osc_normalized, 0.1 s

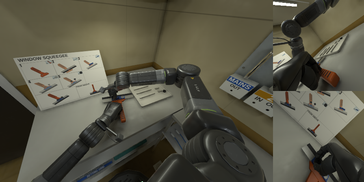R 542 -233 836, -1 0 -100, 100 0 -1, 16, tips 16 32 124, 23 62 125, 5 65 125, -10 40 61, -21 40 55. L 421 -218 831, 32 -52 -79, -41 68 -61, 0, tips 21 -44 80, 17 -51 125, 6 -44 74, -10 -40 66, -22 -39 60. Base. Head -39 36. Camera 124 -56 1300, 55 -50 -67, -62 -78 8

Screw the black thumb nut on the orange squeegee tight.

[0.001, -0.004, -0.002, -0.002, -0.005, -0.306, 0.97, -0.002, -0.018, 0.012, 0.002, 0.011, -0.001, 0.000, 0.000, 0.000, 0.000, 0.000, 0.000, -0.002, 0.001, -0.010, 0.000, 0.000, 0.000, 0.000, 0.000, 0.000, 1.00, 0.000, 0.000, 0.000, 0.000, 0.000, 0.000, 0.000, 0.000, 0.000, 0.000, 0.000, 0.000, 0.000, 0.000, 0.000, 0.000, 0.000, 0.000, 0.000, 0.000]
